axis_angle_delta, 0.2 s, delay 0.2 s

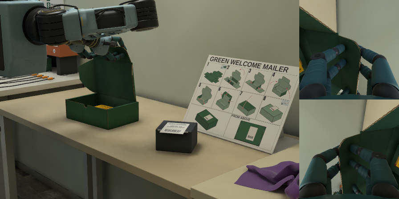R 490 -70 279, 91 0 -41, -41 0 -91, 6, tips 19 -13 131, 19 9 129, -19 7 129, -19 -14 131. L 492 71 276, 91 0 -40, 40 0 91, 15, tips 19 15 131, 19 -16 132, -19 -15 132, -19 16 132. Base. Camera -772 -1395 524, 71 66 -23, 68 -74 -1

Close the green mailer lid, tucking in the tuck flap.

right position: -2.7 0.1 -3.1; rotation: 0.01 -1.00 0.00 20.6; gripper: 0.9; thumb: 0.0 0.1 0.0; index: 0.0 0.3 0.1; middle: 0.0 0.3 0.2; ring: 0.0 0.2 0.0
left position: -2.8 -0.1 -2.9; rotation: -0.01 -1.00 -0.01 20.3; gripper: 1.2; thumb: 0.0 -0.1 0.0; index: 0.0 0.2 0.0; middle: 0.0 0.1 -0.1; ring: 0.0 -0.2 0.0
base: 0.0 0.0 0.0
